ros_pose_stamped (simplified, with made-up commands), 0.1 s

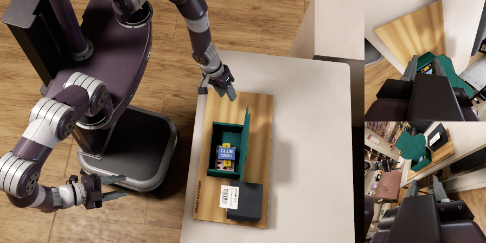R 202 -358 193, 76 54 -37, 26 -77 -59, 40. L 436 73 154, 46 -11 -88, 82 -32 47, 40. Base. Camera 486 -623 1521, -12 37 -92, 95 30 0
right_pose: {position: {x: 0.2018, y: -0.3579, z: 0.1932}, orientation: {x: -0.827, y: 0.028, z: -0.448, w: 0.339}}
right_gripper: {position: 0.0403}
left_pose: {position: {x: 0.4365, y: 0.0734, z: 0.1540}, orientation: {x: 0.796, y: 0.553, z: 0.165, w: 0.181}}
left_gripper: {position: 0.0401}
base: {forward: 0.0000, left: 0.0000, turn_left: 0.000}

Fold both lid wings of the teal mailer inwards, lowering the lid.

right_pose: {position: {x: 0.2047, y: -0.3572, z: 0.1938}, orientation: {x: -0.817, y: -0.133, z: -0.502, w: 0.251}}
left_pose: {position: {x: 0.4339, y: 0.0636, z: 0.1552}, orientation: {x: 0.904, y: 0.290, z: 0.254, w: 0.183}}
base: {forward: -0.0002, left: -0.0001, turn_left: 0.000}
